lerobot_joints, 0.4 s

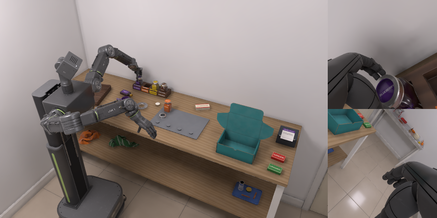R joints 124 26 -112 95 85 -67 71, 576 -65 311, 0 0 -100, 100 0 0, 81, tips 13 -10 103, 18 89 104, 3 90 105, -11 90 102, -24 88 86. L joints 19 118 -86 76 97 -22 72, 127 808 112, 0 -1 -100, 6 -100 1, 59, tips 12 -3 105, 19 -75 105, 5 -75 105, -8 -34 53, -18 -33 50. Torso joints 751. Base. Camera 1091 -1155 1348, -29 76 -59, 94 34 -2
{"right_j1.pos": 124.1, "right_j2.pos": 26.2, "right_j3.pos": -112.2, "right_j4.pos": 95.3, "right_j5.pos": 84.8, "right_j6.pos": -67.0, "right_j7.pos": 70.7, "right_grip.pos": 100, "right_thumb_x.pos": 12.6, "right_thumb_y.pos": -10.4, "right_thumb_z.pos": 103.3, "right_index_x.pos": 17.7, "right_index_y.pos": 89.0, "right_index_z.pos": 104.3, "right_middle_x.pos": 3.3, "right_middle_y.pos": 89.6, "right_middle_z.pos": 105.3, "right_ring_x.pos": -10.5, "right_ring_y.pos": 89.9, "right_ring_z.pos": 102.2, "right_little_x.pos": -23.7, "right_little_y.pos": 87.8, "right_little_z.pos": 85.8, "left_j1.pos": 19.0, "left_j2.pos": 117.6, "left_j3.pos": -85.5, "left_j4.pos": 76.0, "left_j5.pos": 97.3, "left_j6.pos": -21.8, "left_j7.pos": 72.3, "left_grip.pos": 73, "left_thumb_x.pos": 12.3, "left_thumb_y.pos": -3.3, "left_thumb_z.pos": 104.6, "left_index_x.pos": 19.5, "left_index_y.pos": -75.0, "left_index_z.pos": 105.5, "left_middle_x.pos": 5.2, "left_middle_y.pos": -75.0, "left_middle_z.pos": 105.1, "left_ring_x.pos": -8.0, "left_ring_y.pos": -34.1, "left_ring_z.pos": 53.2, "left_little_x.pos": -18.1, "left_little_y.pos": -33.2, "left_little_z.pos": 49.6, "t1.pos": 750.7, "forward.pos": 0.0, "left.pos": 0.0, "turn_left.pos": 0.0}

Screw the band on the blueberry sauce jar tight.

{"right_j1.pos": 124.1, "right_j2.pos": 26.3, "right_j3.pos": -112.1, "right_j4.pos": 95.4, "right_j5.pos": 84.8, "right_j6.pos": -67.0, "right_j7.pos": 70.7, "right_grip.pos": 100, "right_thumb_x.pos": 12.5, "right_thumb_y.pos": -10.3, "right_thumb_z.pos": 103.3, "right_index_x.pos": 17.8, "right_index_y.pos": 89.0, "right_index_z.pos": 104.3, "right_middle_x.pos": 3.3, "right_middle_y.pos": 89.6, "right_middle_z.pos": 105.3, "right_ring_x.pos": -10.6, "right_ring_y.pos": 89.9, "right_ring_z.pos": 102.2, "right_little_x.pos": -23.7, "right_little_y.pos": 87.8, "right_little_z.pos": 85.8, "left_j1.pos": 4.3, "left_j2.pos": 107.2, "left_j3.pos": -62.5, "left_j4.pos": 59.0, "left_j5.pos": 100.0, "left_j6.pos": -62.5, "left_j7.pos": 109.4, "left_grip.pos": 73, "left_thumb_x.pos": 12.2, "left_thumb_y.pos": -3.5, "left_thumb_z.pos": 104.6, "left_index_x.pos": 19.4, "left_index_y.pos": -75.0, "left_index_z.pos": 105.4, "left_middle_x.pos": 5.2, "left_middle_y.pos": -74.8, "left_middle_z.pos": 105.1, "left_ring_x.pos": -8.0, "left_ring_y.pos": -34.1, "left_ring_z.pos": 55.2, "left_little_x.pos": -17.9, "left_little_y.pos": -33.1, "left_little_z.pos": 50.0, "t1.pos": 750.7, "forward.pos": -0.1, "left.pos": 0.0, "turn_left.pos": 0.0}
